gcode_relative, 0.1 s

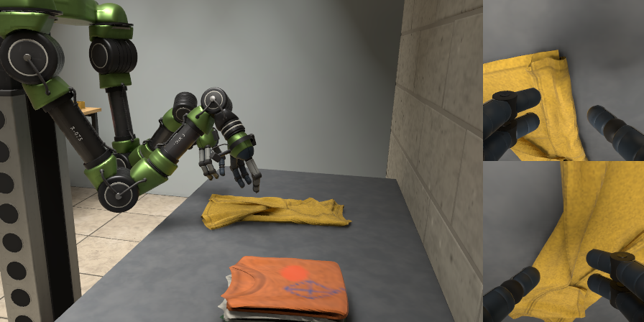R 579 -76 917, 23 19 -95, -59 81 2, 39, tips 0 -29 146, 12 28 147, -12 27 147. L 454 111 888, 32 -19 -93, 34 94 -8, 39, tips 0 29 146, 12 -27 147, -12 -27 147. Base. Camera 677 -1136 1268, -11 96 -26, 99 12 1

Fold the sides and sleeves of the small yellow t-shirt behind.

T1 G91 G1 X-12.1 Y-6.4 Z-5.4 A-0.1 B-0.2 C0.5 S39.3
T2 G91 G1 X0.0 Y0.0 Z0.0 A0.0 B0.0 C0.0 S39.5
